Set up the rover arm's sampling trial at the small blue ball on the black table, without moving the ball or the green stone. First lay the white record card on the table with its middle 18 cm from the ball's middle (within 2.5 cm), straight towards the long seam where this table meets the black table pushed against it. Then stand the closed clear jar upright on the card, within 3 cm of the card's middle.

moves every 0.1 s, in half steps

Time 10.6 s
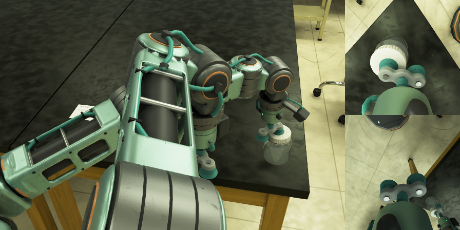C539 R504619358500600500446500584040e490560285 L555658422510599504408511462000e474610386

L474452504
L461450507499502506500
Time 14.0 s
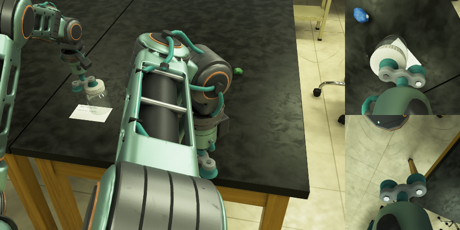C539 R503619358500600500446500584040e490560285 L421651473509600503408509463000e417563398

L441532553e480534553
L463540534e494532540
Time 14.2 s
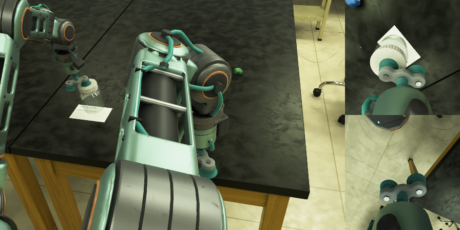C539 R503618358500600500446500584040e491560285 L415655478509600503408509463000e413567404

L483540516e506526526
L495528505e513518516
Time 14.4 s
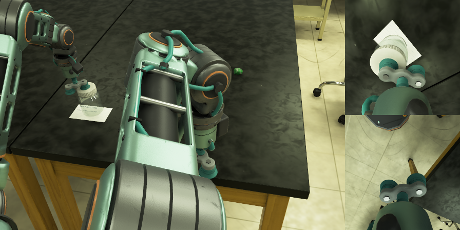C539 R503619358500600500446500584040e490560285 L414659480509600503408509463000e413570408

L500516498500500502530e513510507
Le510504502
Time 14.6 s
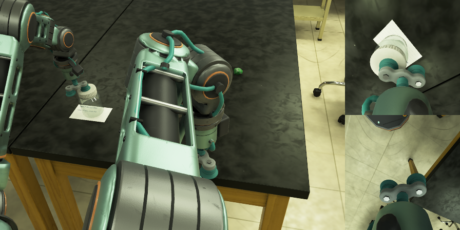C539 R504618358500600500446500584040e490560285 L414660480510599504408511463000e413571408

hold
L500504500
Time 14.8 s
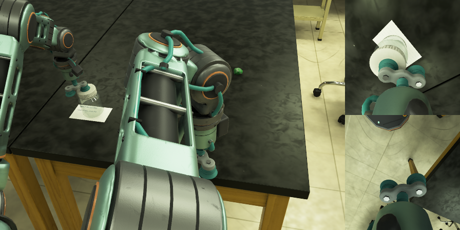C539 R503618358500600500446500584040e491560285 L414660479509600504408510463040e413571408

L502502500499500504500
hold
